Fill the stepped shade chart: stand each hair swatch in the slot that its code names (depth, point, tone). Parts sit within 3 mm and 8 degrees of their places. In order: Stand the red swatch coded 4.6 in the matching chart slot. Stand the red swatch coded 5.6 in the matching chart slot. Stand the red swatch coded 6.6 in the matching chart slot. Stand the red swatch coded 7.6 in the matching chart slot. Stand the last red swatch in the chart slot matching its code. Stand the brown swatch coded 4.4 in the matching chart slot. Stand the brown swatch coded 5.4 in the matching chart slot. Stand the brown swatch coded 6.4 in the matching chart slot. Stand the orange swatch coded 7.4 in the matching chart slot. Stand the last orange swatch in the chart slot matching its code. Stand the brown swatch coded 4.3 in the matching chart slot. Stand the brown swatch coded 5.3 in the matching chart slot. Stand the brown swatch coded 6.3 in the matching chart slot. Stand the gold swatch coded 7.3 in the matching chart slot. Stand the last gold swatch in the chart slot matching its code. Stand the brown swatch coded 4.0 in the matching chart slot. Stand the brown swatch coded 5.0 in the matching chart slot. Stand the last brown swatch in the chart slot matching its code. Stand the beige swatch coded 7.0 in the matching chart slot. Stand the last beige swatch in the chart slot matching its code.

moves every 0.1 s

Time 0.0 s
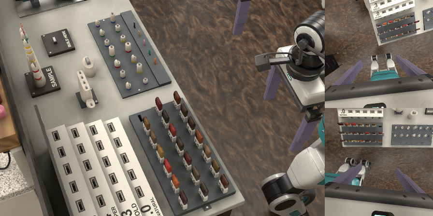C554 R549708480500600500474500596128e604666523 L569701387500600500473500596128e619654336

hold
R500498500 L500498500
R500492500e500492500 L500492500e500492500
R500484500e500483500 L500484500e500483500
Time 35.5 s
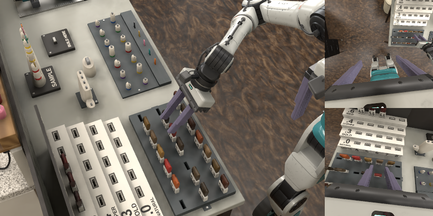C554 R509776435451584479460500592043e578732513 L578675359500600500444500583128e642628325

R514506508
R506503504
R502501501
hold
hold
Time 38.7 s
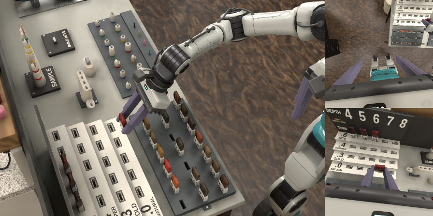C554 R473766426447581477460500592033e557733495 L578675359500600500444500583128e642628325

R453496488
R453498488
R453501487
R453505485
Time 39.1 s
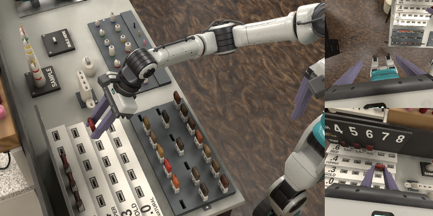C554 R452765421447581477460500592033e547730479 L578675359500600500444500583128e642628325

R455509485
R461511486
R469511488500500501500
R478509490
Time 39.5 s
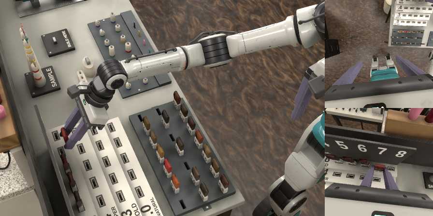C554 R435769415447581477460500592033e539723461 L578675359500600500444500583128e642628325

R486507493
hold
hold
R500501500
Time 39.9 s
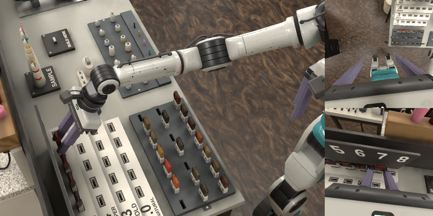C554 R431771413446581477460500592033e538720456 L578675359500600500444500583128e642628325

hold
hold
hold
hold
R500505500
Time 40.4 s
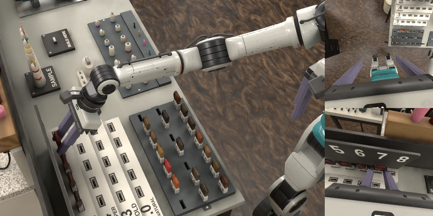C554 R431771413446581477460500592033e538720456 L578675359500600500444500583128e642628325

R500510500
R500512500
R500510500
R500507500
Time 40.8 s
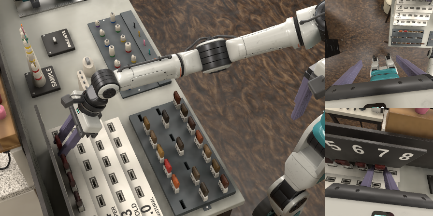C554 R431775413446581477460500592033e538721455 L578675359500600500444500583128e642628325

R500504500
hold
hold
R500501500500500500510
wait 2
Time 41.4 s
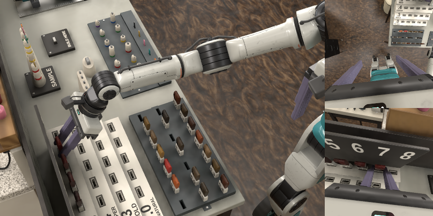C554 R431776413446581477460500592033e538721454 L578675359500600500444500583128e642628325

hold
hold
hold
R501498500
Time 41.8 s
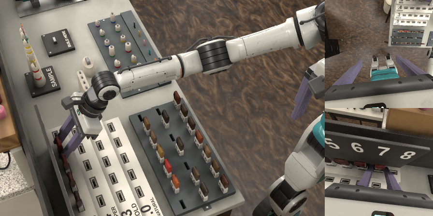C554 R431777413446581477460500592043e539721454 L578675359500600500444500583128e642628325

R507493503
R515488507
R524483509499500501500
R533481508
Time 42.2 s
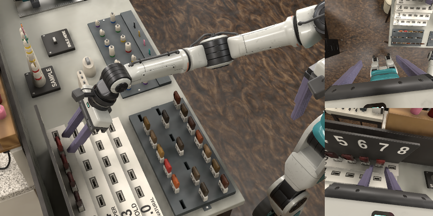C554 R440771416445580476460500592043e542727464 L578675359500600500444500583128e642628325

R542483505
R547488501500500501500
R550495497
R551501494499500500500
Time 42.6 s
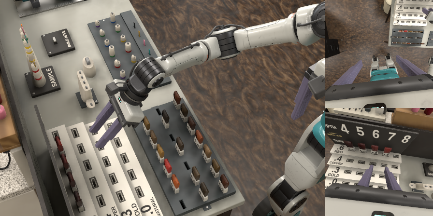C554 R461766416443579476461499592043e550734480 L578675359500600500444500583128e642628325

R550506491499500500500e518510523
R549509489499500501500
R549511487
R549511488
